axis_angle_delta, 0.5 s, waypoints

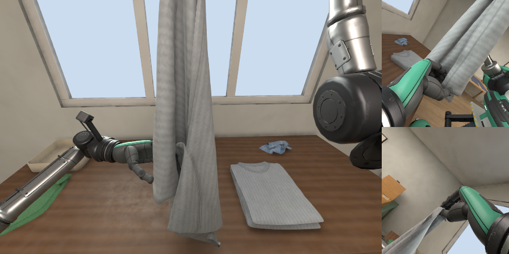R 428 -14 1604, 0 83 -55, -18 54 82, 0, tips 17 38 125, 21 52 126, 5 49 126, -12 47 121, -28 49 109. L 384 54 1159, -79 -58 -21, -57 82 -9, 27, tips 15 -25 124, 21 -67 125, 4 -67 125, -13 -68 122, -28 -72 109. Base. Head -3 25. Camera 114 -5 1416, 88 -5 -46, -5 -100 0

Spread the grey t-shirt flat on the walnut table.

right position: 0.0 0.0 0.1; thumb: 0.4 4.5 -2.7; index: -0.3 -2.7 -1.4; middle: 0.0 -1.2 -0.7; ring: 0.0 0.0 0.0; little: 0.0 0.0 0.0
left position: 0.0 0.0 0.0; gripper: 1.1; thumb: -0.1 -0.7 0.0; index: 0.0 1.0 0.0; middle: 0.0 1.0 0.0; ring: 0.0 1.0 0.0; little: 0.0 1.0 0.0
base: 0.0 0.0 0.0
